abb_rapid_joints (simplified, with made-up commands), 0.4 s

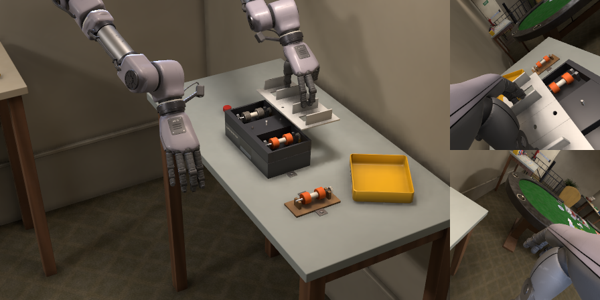R joints 41 -18 26 147 35 -151, 621 44 166, 0 0 -100, 100 0 0, 96, tips 15 -12 123, 26 105 124, 5 106 125, -16 106 122, -40 102 103. L joints -21 27 96 18 -38 14, 362 437 150, 0 0 -100, -99 -11 0, 87, tips 14 4 124, 25 -98 125, 5 -98 125, -12 -41 58, -27 -38 53. Torso joints 761. Base. Camera 1946 -332 1124, -79 28 -55, 35 94 -2
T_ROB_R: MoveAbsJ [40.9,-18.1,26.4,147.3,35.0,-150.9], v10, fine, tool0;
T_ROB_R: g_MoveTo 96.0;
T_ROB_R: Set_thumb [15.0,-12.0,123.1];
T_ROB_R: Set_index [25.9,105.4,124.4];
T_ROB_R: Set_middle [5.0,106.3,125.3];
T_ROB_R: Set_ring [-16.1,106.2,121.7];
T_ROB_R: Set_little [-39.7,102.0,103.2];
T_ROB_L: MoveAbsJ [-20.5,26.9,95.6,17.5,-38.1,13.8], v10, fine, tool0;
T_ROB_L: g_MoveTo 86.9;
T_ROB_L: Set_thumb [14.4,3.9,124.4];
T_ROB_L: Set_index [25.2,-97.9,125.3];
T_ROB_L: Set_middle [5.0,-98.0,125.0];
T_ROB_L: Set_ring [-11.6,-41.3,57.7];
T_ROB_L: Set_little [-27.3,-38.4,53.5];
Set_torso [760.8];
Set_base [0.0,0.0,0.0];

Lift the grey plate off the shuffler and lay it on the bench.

T_ROB_L: MoveAbsJ [-11.5,27.8,71.0,36.3,-25.0,-7.5], v300, fine, tool0;
T_ROB_L: g_MoveTo 72.0;
T_ROB_L: Set_thumb [15.7,-19.5,126.0];
T_ROB_L: Set_index [24.5,-86.0,126.4];
T_ROB_L: Set_middle [5.0,-86.0,125.0];
T_ROB_L: Set_ring [-11.6,-42.6,55.6];
T_ROB_L: Set_little [-27.2,-38.9,52.3];
Set_base [-0.2,0.0,0.0];
